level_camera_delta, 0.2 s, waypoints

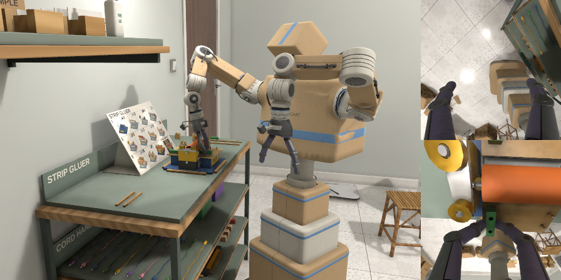R -25 443 1591, 24 97 -7, 29 0 96, 11, tips 0 -14 145, 0 13 146. L 212 359 1121, 0 100 0, -60 0 80, 126, tips 0 75 146, 0 -74 147. Base. Camera 1354, 0 24 97, 100 1 0

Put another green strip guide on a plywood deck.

R500503500500500500489t500512495i500482492 L500500500 B500500500
